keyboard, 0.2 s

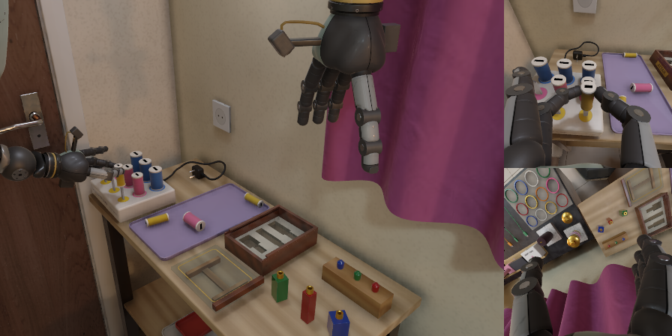R 114 221 512, 0 100 0, -27 0 96, 126, tips 0 -75 145, 23 74 147, 0 74 147, -23 74 147. L -350 532 995, 71 37 60, 64 2 -77, 15, tips 0 17 144, 23 -85 143, 0 -15 145, -23 -85 143. Base. Camera 673, 0 47 88, 100 0 0

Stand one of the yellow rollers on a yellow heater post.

L> f5 x15
